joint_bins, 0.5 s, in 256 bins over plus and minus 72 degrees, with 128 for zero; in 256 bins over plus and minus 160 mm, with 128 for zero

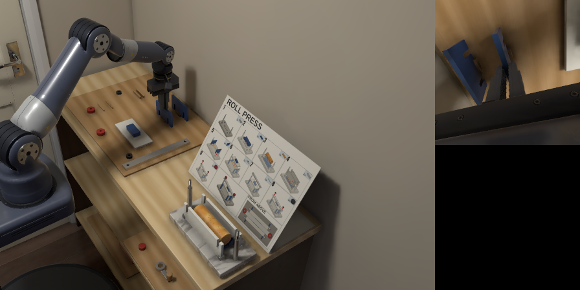R joints -14 59 55 0 65 106, 637 142 78, 0 0 -100, -100 4 0, 8. Torso joints 563. Base. Camera -165 -1126 1122, 50 59 -63, 78 -62 4

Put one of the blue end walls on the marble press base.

130 121 132 128 131 122 0 128 128 128 128
